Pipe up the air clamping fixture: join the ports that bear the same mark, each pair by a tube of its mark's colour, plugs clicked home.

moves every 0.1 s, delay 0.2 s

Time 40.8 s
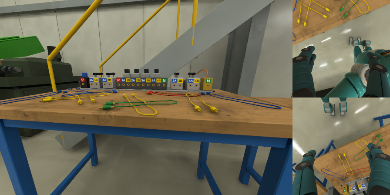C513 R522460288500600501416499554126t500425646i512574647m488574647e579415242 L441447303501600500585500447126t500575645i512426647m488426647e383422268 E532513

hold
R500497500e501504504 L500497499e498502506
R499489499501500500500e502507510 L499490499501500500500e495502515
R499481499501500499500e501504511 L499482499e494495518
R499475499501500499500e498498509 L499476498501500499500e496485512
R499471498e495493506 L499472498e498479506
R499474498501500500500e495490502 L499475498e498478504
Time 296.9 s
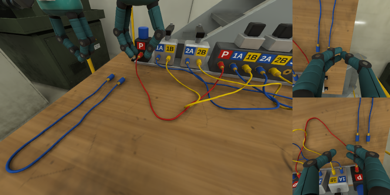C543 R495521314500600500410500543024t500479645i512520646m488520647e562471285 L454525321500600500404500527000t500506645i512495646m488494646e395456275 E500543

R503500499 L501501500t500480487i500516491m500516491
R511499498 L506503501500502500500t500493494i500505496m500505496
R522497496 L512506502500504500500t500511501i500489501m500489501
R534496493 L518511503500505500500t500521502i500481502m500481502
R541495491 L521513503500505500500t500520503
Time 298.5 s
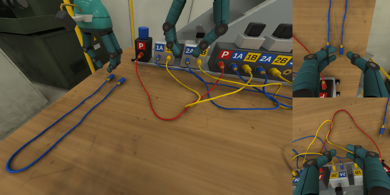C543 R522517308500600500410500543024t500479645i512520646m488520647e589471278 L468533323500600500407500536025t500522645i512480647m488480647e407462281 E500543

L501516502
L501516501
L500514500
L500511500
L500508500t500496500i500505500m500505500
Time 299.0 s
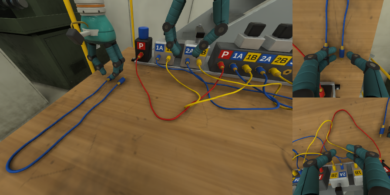C543 R522517308500600500410500543024t500479645i512520646m488520647e589471278 L469540324500600500407500536025t500522645i512480647m488480647e408467281 E500543

L500505500t500495500m500506500
L499504500t500495500i500505500
Lt500495500i500505500m500506500
Lt500495500i500505500m500506500
Lt500495500i500505500m500506500
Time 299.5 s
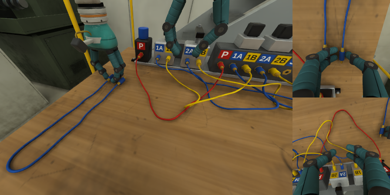C543 R522517308500600500410500543024t500479645i512520646m488520647e589471278 L469544324501600501407500536017t500518645i512484647m488484647e409469281 E500543

Lt500500499i500505500m500501500
Lt500495498i500504498m500505498
Lt500484493i500512495m500513495
Lt500473487i500519491m500520491
Lt500472484i500521490m500522490
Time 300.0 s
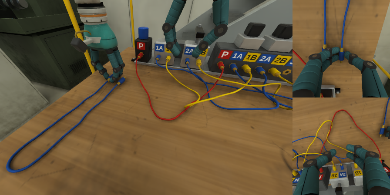C543 R522518308500600500410500543024t500479645i512520646m488520647e589471278 L469543324501600501407501536011t500516645i512488647m488487647e409469281 E500543

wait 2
Lt500474485m500522489
hold
L500499499
R499500501 L499492499e500492501
R489501503 L499482500
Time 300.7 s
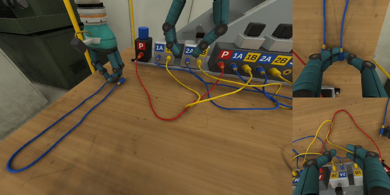C543 R522517308500600500410500543024t500479645i512520646m488520647e589471278 L469544324501600501407500536006t500512644i512489646m488488646e409469281 E500543

R475503505 L497473500
R458506508 L486467497499497500500
R445507511 L472463495499493500500
R438509513 L456471492500488500500t500479489i500517492m500518492
R439512513 L447481490500484500500t500482491i500515493m500516493e460483475
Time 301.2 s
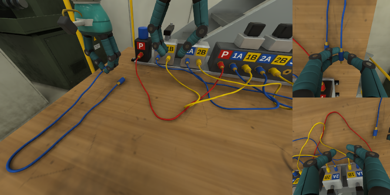C543 R511519311500600500410500543024t500479645i512520646m488520647e579472282 L466533323500600500406500534006t500512644i512489646m488488646e405462280 E500543

R447522511 L446487490499484500500
R459530508 L452488491499485500500
R474530506 L464492493499488501500
R486522504 L477495495500493501500
R494512502 L489498498500497500500
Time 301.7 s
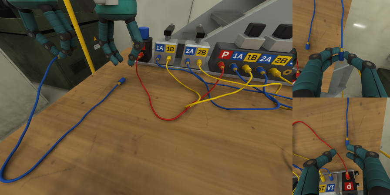C543 R481530317501600499410501543024t500479645i512520646m488520647e546475283 L438521318501600500400500506007t500513645i512489646m488488646e383453265 E500543

L497499500500499500500
hold
hold
hold
hold
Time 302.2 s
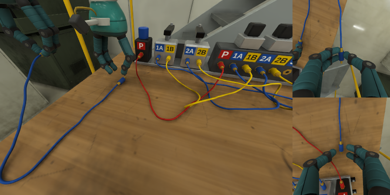C543 R478534318500600500410500543024t500479645i512520646m488520647e544477283 L433520317500600500400500501007t500513645i512489646m488488646e381452263 E500543

hold
L500501501
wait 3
R500505500
R500510500
R500513500
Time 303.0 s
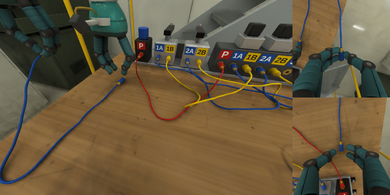C543 R478535318500600500410500543024t500479645i512520646m488520647e544477283 L433520318500600500400500501007t500513645i512489646m488488646e382452264 E500543

R500514501e499504499
R499514500e499504499
R499513500t500504500i500496500m500495500e499505499
R500511500e499505498
R500509500t500505500i500496500m500495500
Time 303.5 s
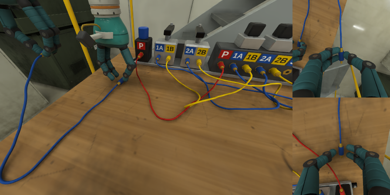C543 R478541318500600500410500543024t500479645i512520646m488520647e543479282 L433520318500600500400500501007t500513645i512489646m488488646e382452264 E500543

R500505500t500505500i500496500m500494500
Rt500504500i500496500m500495500
Rt500505500i500496500m500495500
Rt500500501i500496500m500499500
Rt500499500i500496500
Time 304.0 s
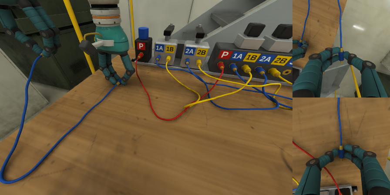C543 R478544319500600501409500542012t500485646i512514646m488514647e543481282 L433520318500600500400500501007t500513645i512489646m488488646e382453264 E500543

Rt500501500i500501500m500499500
Rt500512496i500493497m500490497
Rt500522489i500485493m500483493
Rt500529483i500478489m500477489
Rt500527484i500479490
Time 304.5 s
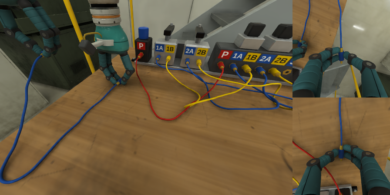C543 R478544319500600500409500542010t500486646i512512646m488513647e543481282 L433520318500600500400500501007t500513645i512489646m488488646e382453264 E500543

R501499500
R501493500t500526485 L502499500
R501483500 L508496497
R503473499 L517493493
R514464495500498500500 L528490489500501500500
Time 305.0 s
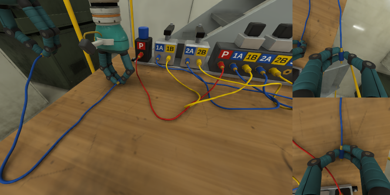C543 R478542318500600500410500543006t500488644i512511646m488512646e543479282 L434520317500600500400500501007t500513645i512489646m488488646e382452264 E500543

R527459491500496500500 L537488485
R541464486499494500500 L542486484e518492515
R550472482499491500500e555489501 L543486484499501500500e521491516
R555478481499490500500 L543486483499502500500e523493516
R555477481500490500500 L543485483e525493516
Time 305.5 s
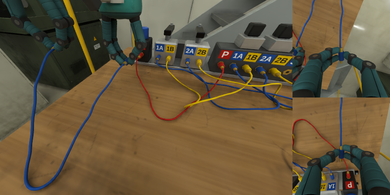C543 R489524314500600500407500538006t500488644i512511646m488512646e557473285 L450514311500600501400500502007t500513645i512489646m488488646e388450269 E500543

R555479480499490499500e555486488 L542486483500501500500
R554479480499490499500e554477484 L542486484500501500500
R554477480499490500500e553477479 L542485484500502500500
R555478480499490500500e551483475 L543485484
R555479480499490499500e548485471 L543485484
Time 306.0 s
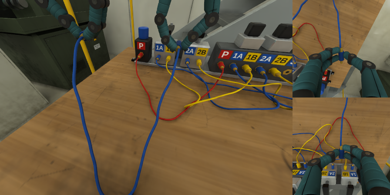C543 R518512303500600501402500520006t500488644i512511646m488512646e588465279 L473506302500600500400500505007t500513645i512489646m488488646e402446277 E500543

R554478481499490499500 L542486484500501499500
R550478482499490500500 L539486485
R545482484499491500500 L535488486500501500500
R534487488499494499500 L527490490
R522491492499496499500 L518494494500501500500
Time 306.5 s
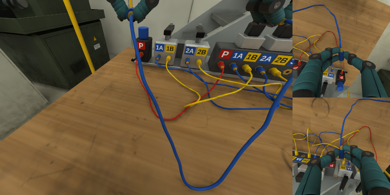C543 R548499292500600501400500501006t500488644i512511646m488512646e614456262 L496498292500600500400500507007t500513645i512489646m488488646e421441284 E500543

R510495497 L508498497
R503498500
R500500500500500500500
hold
hold
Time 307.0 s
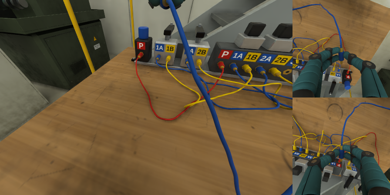C543 R559495288500600500400500494006t500488644i512511646m488512646e622452252 L505495289500600500400500508007t500513645i512489646m488488646e430439285 E500543

hold
hold
hold
hold
B500498499
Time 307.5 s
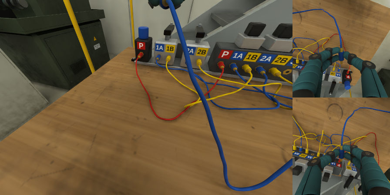C543 R558495288500600500400500494006t500488644i512511646m488512646e622452252 L505495289500600500400500508007t500513645i512489646m488488646e430439285 E500543

B501494496
B502490492
B502485488
B502480484
B503475481
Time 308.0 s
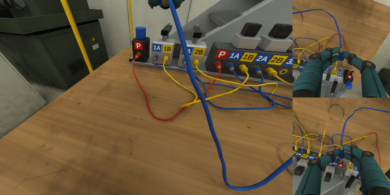C543 R558495288500600500400500494006t500488644i512511646m488512646e622452252 L505495289500600500400500508007t500513645i512489646m488488646e430439285 E500543

B504472479
B504469477
B504467475
B504465473
B504464472
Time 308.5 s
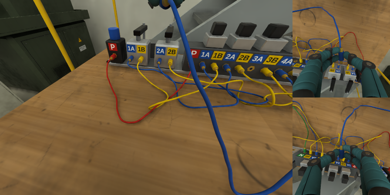C543 R558495288500600500400500494006t500488644i512511646m488512646e624452251 L505495289500600500400500508007t500513645i512489646m488488646e433439285 E500543

B505463472
B505464472
B504465473
B504466474
B504468476
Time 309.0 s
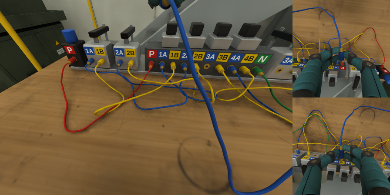C543 R558495288500600500400500494006t500488644i512511646m488512646e622452252 L505495289500600500400500508007t500513645i512489646m488488646e430439284 E500543

B504471478
B503475480
B503479483
B502483487
B501488491
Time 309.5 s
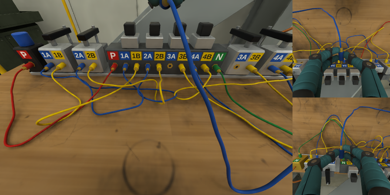C543 R558495288500600500400500494006t500488644i512511646m488512646e623452252 L505495289500600500400500508007t500513645i512489646m488488646e431439285 E500543

B501493495
hold
hold
hold
R500500500
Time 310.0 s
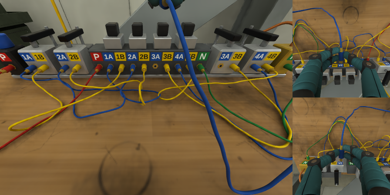C543 R558495288500600500400500494006t500488644i512511646m488512646e622452252 L505495289500600500400500508007t500513645i512489646m488488646e430439285 E500543

hold
hold
hold
R500502501 L500502501
R500510505 L500510505
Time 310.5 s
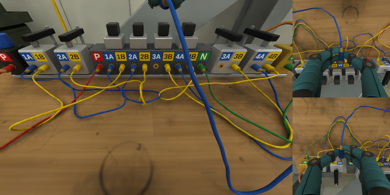C543 R558495288500600500400500494006t500488644i512511646m488512646e622452252 L505495289500600500400500508007t500513645i512489646m488488646e430439285 E500543

R501522510 L501522510
R501537518 L502536517
R502547523 L503547523t500482492
R502552526 L502553526
R502553527 L502552527t500479490i500518491m500518492e508529503
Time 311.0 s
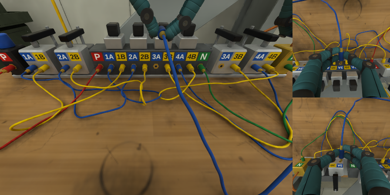C543 R559507294500600499400500494006t500488644i512511646m488512646e621457254 L505507295500600500400500508007t500513645i512489646m488488646e431445286 E500543

R501547530 L502546530t500476488i500520490m500520491e510525502
R501538533501501501500 L502538532t500474486i500521489m500522489e512522501
R500525529 L501525528e511516500
R500513521501500500500 L500513521e508508500
R500505511 L500505511t500476487i500519490m500520490
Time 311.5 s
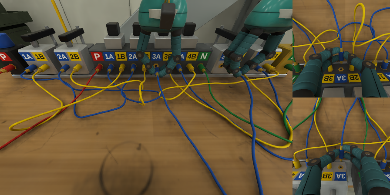C543 R560533311500600499400500494006t500488644i512511646m488512646e614473260 L506533312499600500400499508006t500513645i512490646m488489646e437462287 E500543

Lt500482491i500515493m500516493
hold
L500499500
hold
hold
R500500501 L500500501
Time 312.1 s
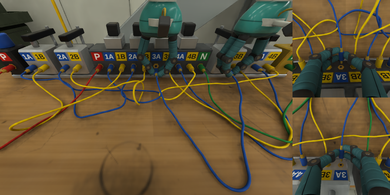C543 R560534314500600500400500494006t500488644i512511646m488512646e613474261 L506534315500600500400500508007t500513645i512490646m488489646e438463287 E500543

R500500504499500500500 L501500503
R500500506 L502500504
R500500506499500500500 L501499505
R501500505499500500500 L501499505
R501500505 L501499505
R500500506 L500500505500501500500
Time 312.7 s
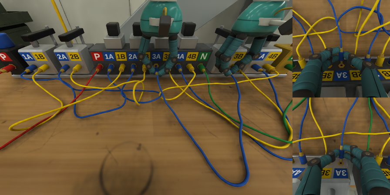C543 R560534316500600499400500494006t500488644i512511646m488512646e612474263 L507534317500600500400500508007t500513645i512490646m488489646e439463287 E500543

R500500506 L500500506
R500500506 L500500506
R500499506 L500500506
R500499507 L500499507t500480490
R500499508 L500499508t500477488i500518491m500519491
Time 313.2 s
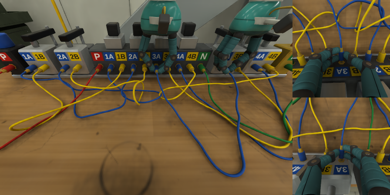C543 R561534319500600498400500494006t500488644i512511646m488512646e610474264 L507534319500600500400500509007t500513645i512490646m488489646e441463287 E500543

R500499509 L500499509t500475486i500520490m500521490
R500499510 L500499510t500474485i500521489m500522489
R500499511 L500499511
R500499511 L500499512
R500498512 L500498513
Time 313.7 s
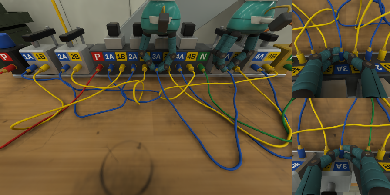C543 R561534322500600497400500494006t500488644i512511646m488512646e608474266 L507534322500600499400500509006t500513645i512490646m488489646e442464288 E500543

R500498515 L500498514
R500498517 L500498517501499499500
R500502503500500500500 L500502504500500500500
R500501503501501500500 L500501503501500500500
hold
